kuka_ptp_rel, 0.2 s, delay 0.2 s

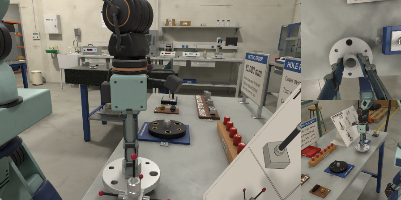R joints 0 20 -15 129 11 31 -28, 388 -82 66, 1 0 -100, 9 -100 0, 39. Torso joints 387. Base. Camera 440 -459 301, -4 96 -26, 100 5 2

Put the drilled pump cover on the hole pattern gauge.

PTP_REL {A1 -6.79, A2 -0.13, A3 -0.38, A4 -1.98, A5 -0.45, A6 2.06, A7 1.17}
GRIP(0.2)
